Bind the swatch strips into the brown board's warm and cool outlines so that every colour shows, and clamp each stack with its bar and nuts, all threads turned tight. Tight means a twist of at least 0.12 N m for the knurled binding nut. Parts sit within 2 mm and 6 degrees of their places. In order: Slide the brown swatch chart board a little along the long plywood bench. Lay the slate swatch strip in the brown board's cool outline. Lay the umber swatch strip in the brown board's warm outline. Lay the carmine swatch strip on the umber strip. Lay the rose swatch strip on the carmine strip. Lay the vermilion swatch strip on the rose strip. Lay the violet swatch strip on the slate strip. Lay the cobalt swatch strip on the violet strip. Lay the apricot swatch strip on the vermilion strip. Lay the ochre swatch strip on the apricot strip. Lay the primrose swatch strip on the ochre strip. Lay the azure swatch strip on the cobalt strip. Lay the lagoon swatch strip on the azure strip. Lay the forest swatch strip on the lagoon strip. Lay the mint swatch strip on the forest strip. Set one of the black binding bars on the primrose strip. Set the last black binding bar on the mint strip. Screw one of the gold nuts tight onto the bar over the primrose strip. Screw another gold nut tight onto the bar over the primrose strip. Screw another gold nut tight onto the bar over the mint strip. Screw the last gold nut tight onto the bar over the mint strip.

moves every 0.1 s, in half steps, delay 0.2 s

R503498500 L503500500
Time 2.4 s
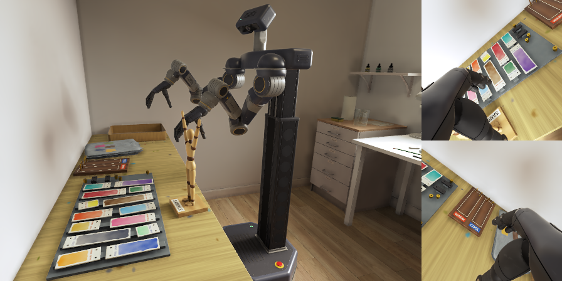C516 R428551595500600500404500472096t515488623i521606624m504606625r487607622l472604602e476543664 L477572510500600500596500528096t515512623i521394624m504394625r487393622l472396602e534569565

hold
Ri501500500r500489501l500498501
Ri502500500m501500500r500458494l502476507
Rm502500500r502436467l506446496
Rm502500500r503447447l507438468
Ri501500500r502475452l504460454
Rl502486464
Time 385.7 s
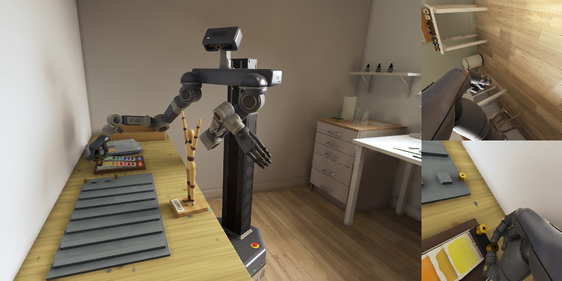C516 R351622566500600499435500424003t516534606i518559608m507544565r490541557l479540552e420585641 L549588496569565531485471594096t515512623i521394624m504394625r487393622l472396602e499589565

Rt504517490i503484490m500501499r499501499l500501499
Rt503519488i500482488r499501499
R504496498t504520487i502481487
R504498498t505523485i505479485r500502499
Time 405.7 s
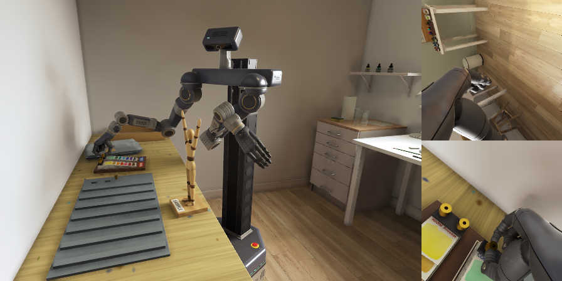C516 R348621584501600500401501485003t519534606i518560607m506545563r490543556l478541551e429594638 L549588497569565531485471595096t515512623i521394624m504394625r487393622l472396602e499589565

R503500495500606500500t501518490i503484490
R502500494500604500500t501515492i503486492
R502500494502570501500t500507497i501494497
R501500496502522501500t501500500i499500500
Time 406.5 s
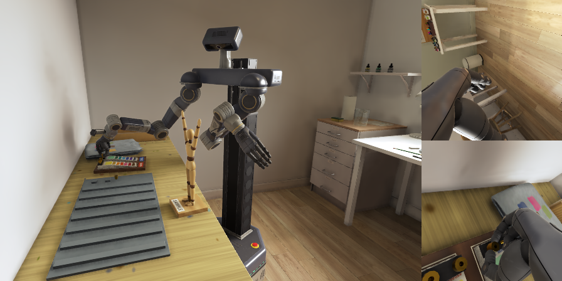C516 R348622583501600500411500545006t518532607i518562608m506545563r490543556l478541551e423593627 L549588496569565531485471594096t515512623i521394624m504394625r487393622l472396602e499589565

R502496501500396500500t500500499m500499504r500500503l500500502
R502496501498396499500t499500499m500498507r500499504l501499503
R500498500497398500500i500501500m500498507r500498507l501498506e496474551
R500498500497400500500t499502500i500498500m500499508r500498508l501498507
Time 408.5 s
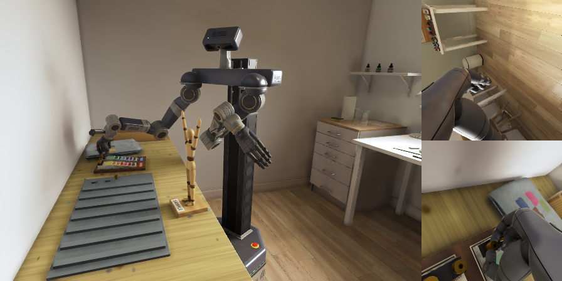C516 R349622583500600499426501567003t516534606i519560608m507543566r490540559l479540554e419591622 L549588496569565531485471594096t515512623i521394624m504394625r487393622l472396602e499589565

R499498502501408498500t501498500i500503499
R500498503501396498500t500499499e540512568
R502498501500396500500
R502498501498396499500t500500499e520490561
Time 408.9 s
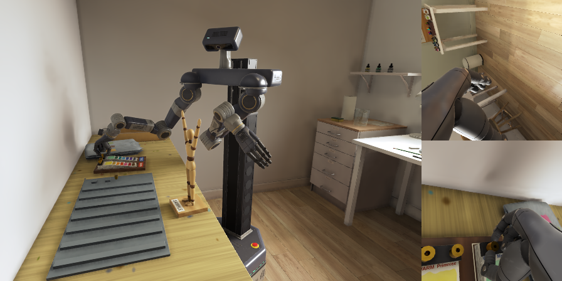C516 R348622583501600501400501506006t517532606i519563607m507543567r490540560l478540554e426594634 L549588497569565531485471594096t515512623i521394624m504394625r487393622l472396602e499589565

R500498500498396499500t500499500m500500501r500500502l501500501
R499498502499398502500i499500501m500500504r500500503l501499502
R500498500497400500500t501502501i499499501m500500507r500500506l500499505
R500496500498400499500t501505499i500496499m500500505r500500504l500500504
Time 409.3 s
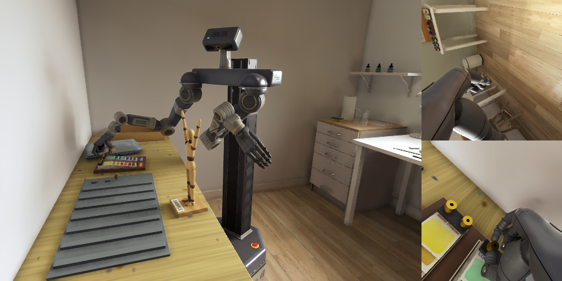C516 R348622583500600501425501434007t517531605i518563608m507543570r490540562l479539556e428590645 L549588497569565531485471594096t515512623i521394624m504394625r487393622l472396602e499589565

R500496500498412499500t500503501i500496500m500500503r500500503l500500503
R500496500497450500500t501507497i502492496m500500499r499500500l500501500
R503496500t502513493i503486492m500500497r500500497l500500497
Rt502515491i503485490l501500497
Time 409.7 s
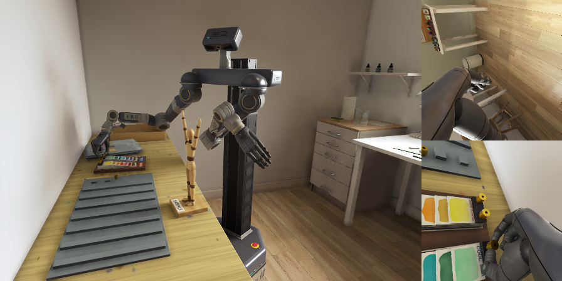C516 R348622583500600500465500406003t518534606i518561608m507543574r490540565l479539559e420582645 L549588496569565531485471594096t515512623i521394624m504394625r487393622l472396602e499589565

Rt501514492i502485491m500500497r500500497l501501497
R506496499500512500500t502512494i501486493m500500497r500500497l501501498e504498505
R506496499500550500500t502510495i499488494m500500497l500500498
R506498499500584500500t503509496i498490495m500500497r500500497l500500498
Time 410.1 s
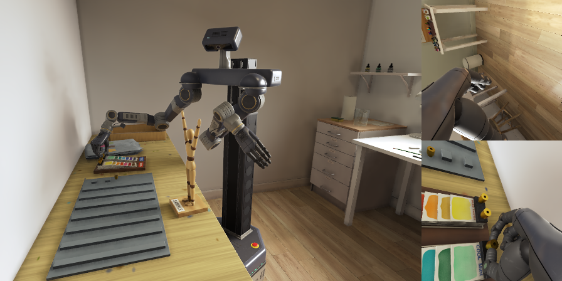C516 R348622583500600500458501409000t517536605i523560608m507543569r490540561l479540555e421582646 L549588497569565531485471594096t515512623i521394624m504394625r487393622l472396602e499589565

R506498499500598500500t503507496i497491495m500500497r500500497l500500498
R504498498502600501500t503505498i500494497m500500497l500501498
R504498498502604501500t503503498i500495498m500500497r500501498l500501498
R504496498500606503500t502503499i500497499l500501498e493522451
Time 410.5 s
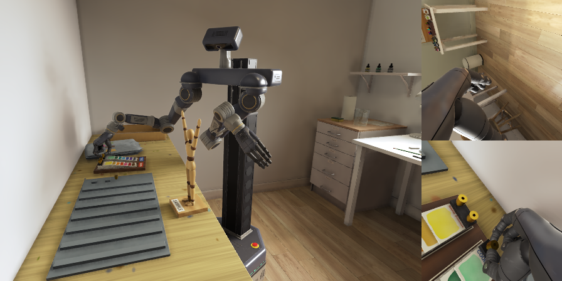C516 R348622583501600501408502460001t517535606i518560608m507543565r490540558l479540553e428590644 L549588497569565531485471594096t515512623i521394624m504394625r487393622l472396602e499589565

R502496497500608503500t502502499m500501498
R502496497500608503500t501502499i500498499m500501499r499502499e463496432
R502498497500608503500m500501501r499501500l500500501
R501496498502600501500t501502499i500499499
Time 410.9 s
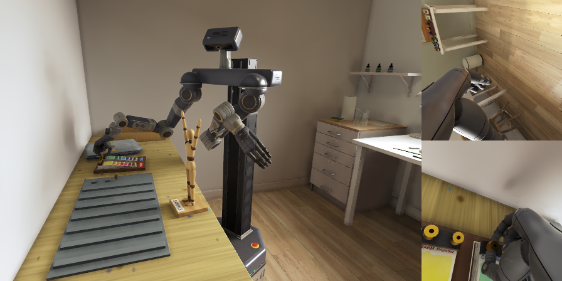C516 R349622583501600500407501538003t518534606i518560608m507544563r490542557l478541551e424593632 L549588497569565531485471594096t515512623i521394624m504394625r487393622l472396602e499589565

R501496498502560501500t500501500i500499500m500500501r500499501l500500501
R501496498502512501500t500499500i500501500m500499499r501499500l500500499
R502496501502458501500t500498500i500502500e512506535
R500498503500418500500t501497501i500503500m500500499
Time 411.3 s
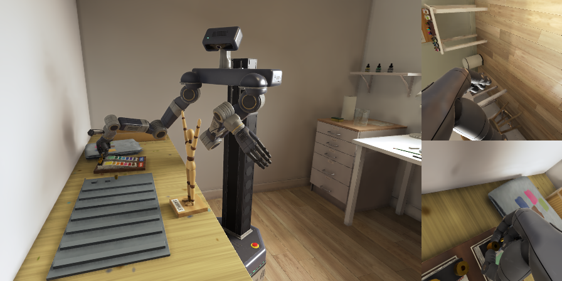C516 R349622582501600500425501566004t517533606i518561608m507544564r490541558l478541552e419590622 L549588496569565531485471594096t515512623i521394624m504394625r487393622l472396602e499589565

R500498503500400500500t500498500
R502496501499396502500t500498500e539504569
R502498501497396500500
R500498500498396499500m500499505r500500503l500500501
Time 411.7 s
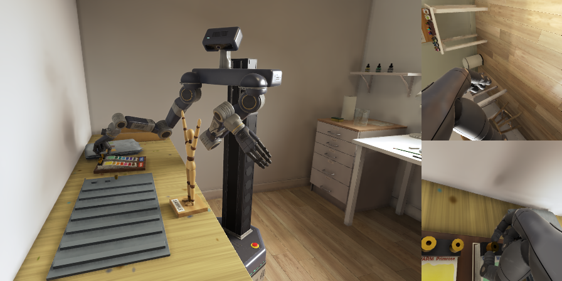C516 R348622583501600501400501503008t518531606i518563608m507544563r491541557l478541551e427593637 L549588497569565531485471594096t515512623i521394624m504394625r487393622l472396602e499589565

R500498500500398500500m500500506r500499504l501498505
R499498502499400502500t500503500i500496500m500500510r499499509l501498508
R499498502497400500500i500497499r499499506
R498496499498406499500t500501500i500498500r499500504
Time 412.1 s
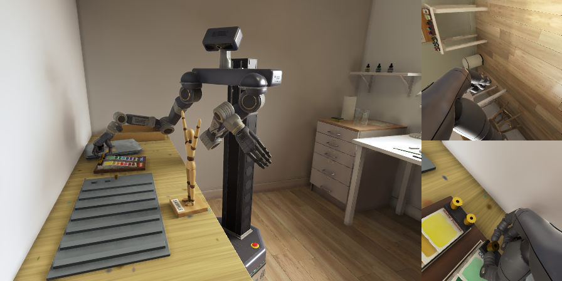C516 R348622583500600502426501433008t518530606i518563608m507544570r491540562l479539555e427588646 L549588497569565531485471594096t515512623i521394624m504394625r487393622l472396602e499589565

R501494498498466499500t500503499i501495498e479478502
R503496500497544500500t501511495i502488494m500500498r500501498l500500498
R506498502499586502500t502517491i504483490m500500497r500500497l501500497
R506496502500596500500t502514493i503486492m500500497
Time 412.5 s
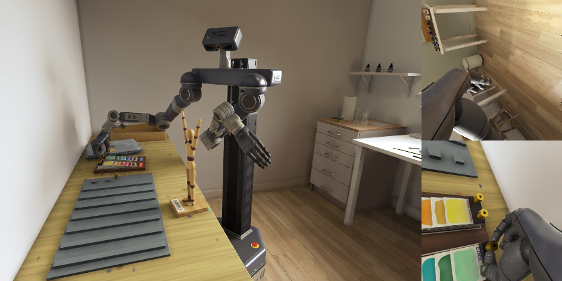C516 R348622583501600501443501418003t518534606i518559607m507544574r490540565l479539559e424584647 L549588496569565531485471594096t515512623i521394624m504394625r487393622l472396602e499589565

R506496499500598500500t502512495i502488494m500500497r500500497l501501497
R504496498500602503500t502509496i502489495m500500497r500500497e503524458
R504496498500606503500t502507497i502491496m500500497l500500498
R502496497502606501500t502505497i501493496m500500497r500501497l500500498
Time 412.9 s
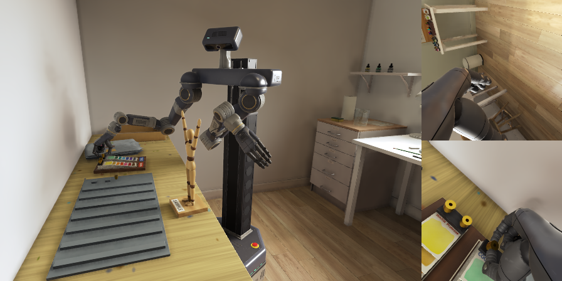C516 R348622583501600500403501477001t516535606i518559608m507544570r490540561l479540555e428591642 L549588497569565531485471594096t515512623i521394624m504394625r487393622l472396602e499589565

R502496497502606501500t502504498i501495497m500500497l500500498e456492427
R502496497502606501500t502502498i500497498m500500497r500501497l500501498
R502496497502586501500t501502499i500498499m500500499r500500499l500500499
R502496497502542501500t500501500i500499500m500500502r500499501l500500501
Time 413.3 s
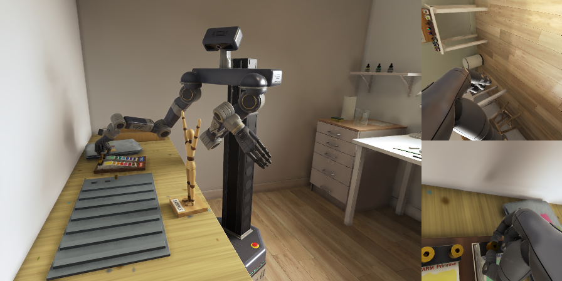C516 R349622583501600499416501553003t517534606i518559608m507544566r490541558l479540553e420591627 L549588497569565531485471595096t515512623i521394624m504394625r487393622l472396602e499589565

R501496498502490501500t500499500i500501500
R499496502500440500500t500497501i500502500e520508548
R499498502500408500500t500496500i500503499r500500501
R502498501500396500500e540510572
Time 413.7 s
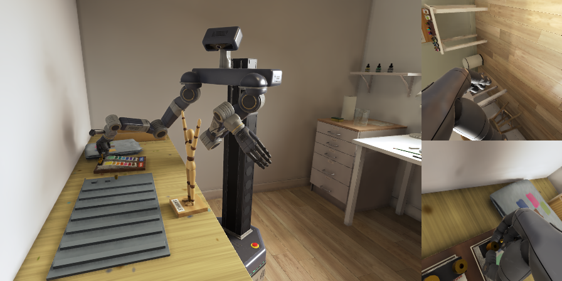C516 R348622583500600500410501543006t517532607i518561608m507544568r490540559l478540554e421591628 L549588496569565531485471594096t515512623i521394624m504394625r487393622l472396602e499589565

R502498501500396500500
R502498501500396500500t501500500i500501500m500500502r500500502l500500502
R500498500500396500500m500500504r500501503l501498503e503474554
R499498502498398499500m500500505r500500504
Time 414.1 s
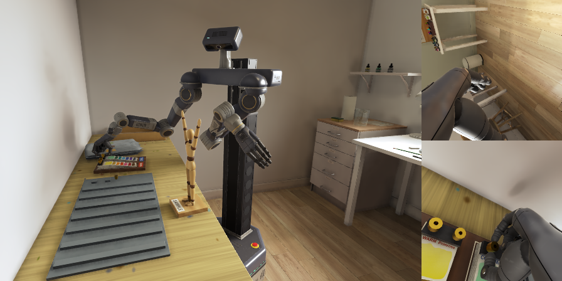C516 R348622583501600501403501476009t516529606i518563607m507544568r490540560l478540554e428591642 L549588497569565531485471594096t515512623i521394624m504394625r487393622l472396602e499589565

R500498503498400499500t501504500i500498500m499500505r500500505l501499504
R500496500497400500500t501505498i501495498m499500502r500500503
R498496499497412500500t500504500i500496500m500500502r500500502
R500494497497450500500t500507496i501493496m500500499r500500499l500501500
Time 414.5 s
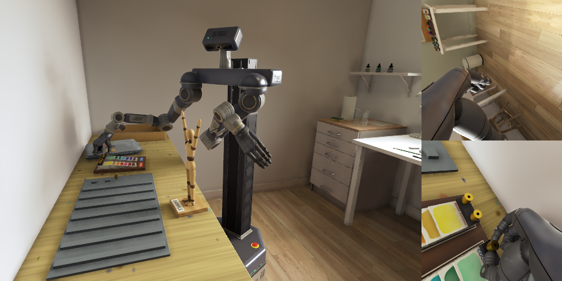C516 R348622583500600501453501411004t518533606i518562607m506544574r490540566l479538559e423583648 L549588497569565531485471594096t515512623i521394624m504394625r487393622l472396602e499589565

R503496500t501514492i502486492m500500497r500500497l500501498
Rt502519489i504483489l501500497
Rt502516491i503485491m500500497r500500497l501500497
R503496500500512500500t502515492i503485492m500500497r500500497
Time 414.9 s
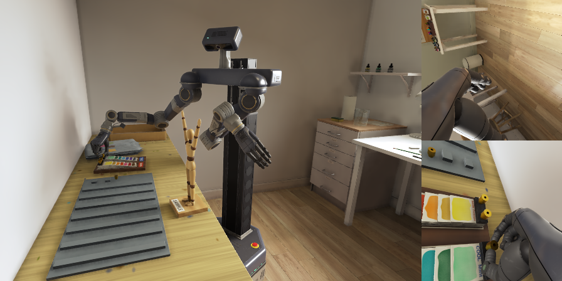C516 R348622583500600500466500406002t517535606i518560607m506544571r490540563l479539557e419581647 L549588497569565531485471594096t515512623i521394624m504394625r487393622l472396602e499589565

R504498501500548500500t503513493i503486493m500500497l500500498
R506498499503580500500t503511494i501488494m500500497r500500497l500500498e537528514
R507498500501594498500t503510495i499490495m500500497l500500498
R508500499500596500500t503508496i497492496m500500497r500501497l500501498
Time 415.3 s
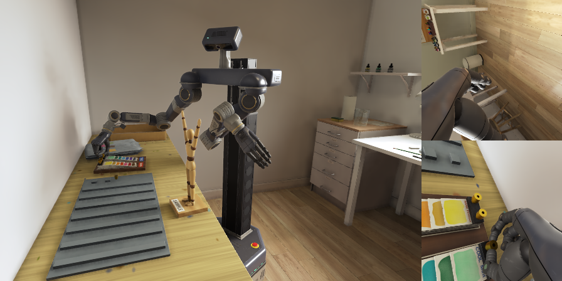C516 R347622583500600501438501422002t516535606i523560607m506544568r490540560l479539555e424584648 L549588497569565531485471594096t515512623i521394624m504394625r487393622l472396602e499589565

R507500497502598501500t503506496i498493496m500500497l500501498
R505498496502602501500t503505497i500494497m500500497e496524450
R504498498502606501500t502505497i500495497m500501498r499501498l500501499
R504498498502608501500t502504498i501496498l500501499e464500430
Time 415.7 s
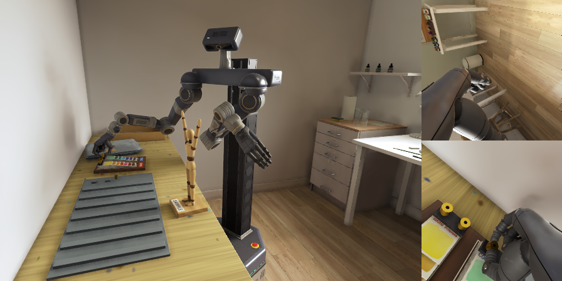C516 R348622583501600500401501485003t517534606i518560607m506544564r491541558l479540552e427591642 L549588497569565531485471594096t515512623i521394624m504394625r487393622l472396602e499589565

R502498497502608501500
R502496497502604501500t501504499i500497499r500501499
R502496497502568501500t501502499i500499499
R502496497502522501500t500500499i500501500r500500501e484488481
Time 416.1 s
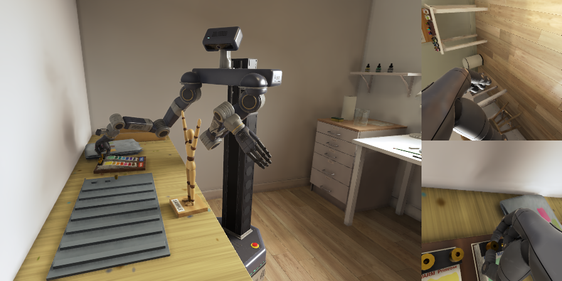C516 R349622583501600500424501565003t518534606i518560608m506545563r490542556l478541551e419590626 L549588496569565531485471594096t515512623i521394624m504394625r487393622l472396602e499589565

R500498500502468501500t500498500i500502500r500499501
R500498503500422500500t500497500i500502500
R503498502500400500500e540514575
R502498501500396500500
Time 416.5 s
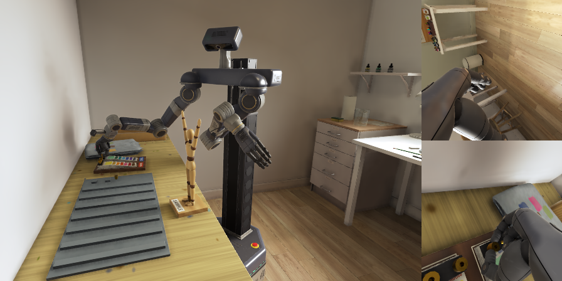C516 R348622582500600500410500545006t518532606i518562608m506545563r490541557l478541551e421591630 L549588496569565531485471594096t515512623i521394624m504394625r487393622l472396602e499589565

R500498500500396500500t500499500m500499502r500500502l500499501
R500498500498396499500i500501500m500499506l501497503e514480559
R500498500498398499500t500499501m500498507r500499506l500499505
R500498503499402502500t500500501i500499500m500500509r500499508l501499507
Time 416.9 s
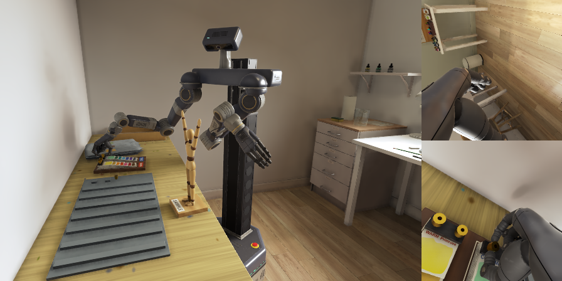C516 R348622582501600501405501468008t518531606i518563608m506544565r490541558l478540552e427590644 L549588497569565531485471594096t515512623i521394624m504394625r487393622l472396602e499589565

R500498503497404500500t500502500i500498499
R499496502498406499500t501510496i502490496m500501502r500500501l501500502
R500494497497442500500t500504499i500497499m500500501r500500501l500500501
R501496498499516502500t501510495i502490495m500500498r500501498l500501499
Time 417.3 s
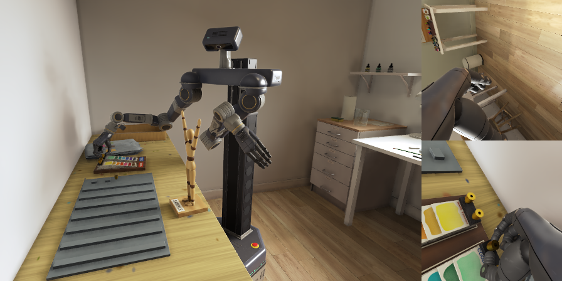C516 R348622583501600501450501413005t518533606i518562607m506544573r490540566l479539559e422582648 L549588497569565531485471594096t515512623i521394624m504394625r487393622l472396602e499589565

R507498500500572500500t502517491i503485491m500500497r500500497l500500497e530524509
R507496500500592500500m500500497
R506496499500598500500i503484491m500500497r500500497l501501497
R504498498500602500500t502514492i503485492m500500497r500500497l501501498
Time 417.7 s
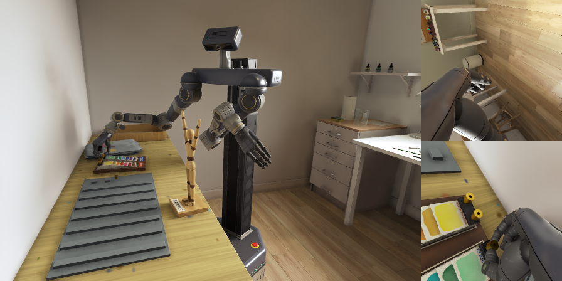C516 R348622583501600500423501437002t517535606i518561607m506544571r490540563l479539556e426585649 L549588497569565531485471594096t515512623i521394624m504394625r487393622l472396602e499589565

R503498495502604501500t502512493i503487493m500500497l501501498
R503498495502606501500t502510494i501489494m500500497r500500497l500500498e474510437
R503498495502606501500t502509495i498491495m500500497l500500498
R502498497502606501500t502508496i498492496m500500497r500501497l500500498
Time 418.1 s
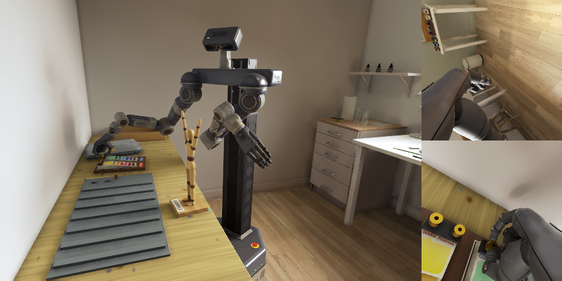C516 R349622583501600500400501509002t517535606i521560608m506544567r490540560l479540554e425591638 L549588497569565531485471595096t515512623i521394624m504394625r487393622l472396602e499589565

R502496497502598501500t502506497i500495497r500501499e453480420
R501496498502560501500t501502499i502498499m500500501r500500501l500500501
R501496498502512501500t500499500i502500500m500500502
R500496500500458500500t500498501i501502500
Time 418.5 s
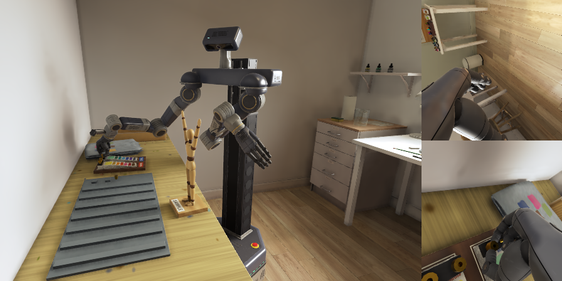C516 R349622582500600500426500567003t517534606i519560608m506544565r490541558l479540552e417588624 L549588496569565531485471594096t515512623i521394624m504394625r487393622l472396602e499589565

R500498503500416500500t500497500i501503500e533514565
R500498503500400500500
R500498503500396500500e537502573
R502500501500396500500m500500501r500500501l500500501
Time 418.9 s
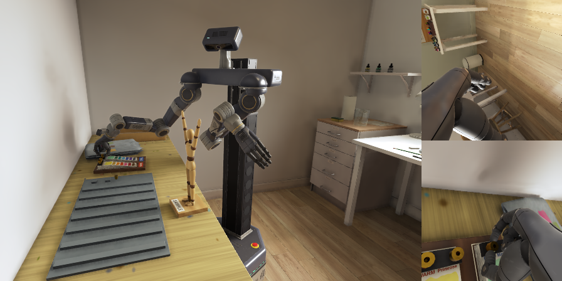C516 R348622583500600500401500513007t517531606i521563608m506544566r490540559l479540553e423591635 L549588497569565531485471594096t515512623i521394624m504394625r487393622l472396602e499589565

R502498501500396500500i498501500m500500504r500500503l501499502
R500498500498400499500t501499500m500500506r500500504l501498503
R499498502498404499500t501502501i498498500m500500507r500500506l500499505
R499498502498404499500t501504499i499496498m500500504r499500504l500500504
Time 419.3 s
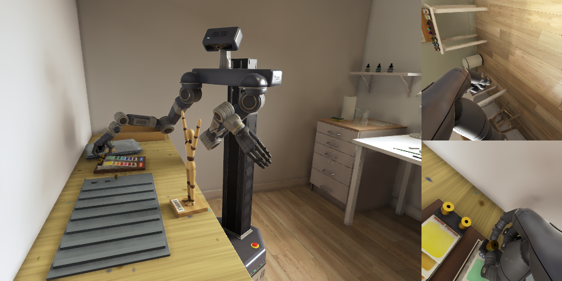C516 R348622583501600501415501448008t517531606i519564608m506543570r491540562l479539555e427587647 L549588497569565531485471594096t515512623i521394624m504394625r487393622l472396602e499589565

R500496500497404500500t501512495i501489494m500500499r499500500l500501501e457456499
R501496498497430500500t502519489i503482489m500500497r500500497l501501498
R503494500497468500500t502519489i504480488m500500497r500500497
Rt503517490i504481489m500500497r500500497l501500497
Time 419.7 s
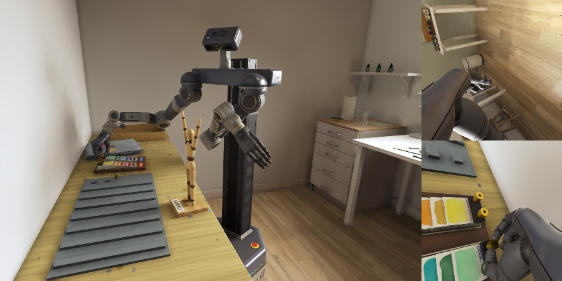C516 R347622583500600500465500406002t518536605i519561607m506543571r490540563l479540557e419579648 L549588496569565531485471594096t515512623i521394624m504394625r487393622l472396602e499589565

Rt503517490m500500497r500500497
Rt503515491i503483489m500500497l500500498
R503498500501524498500t502512493i503485491m500500497r500500497l500500498
R504498498503562500500t502510494i503487492m500500497l500500498
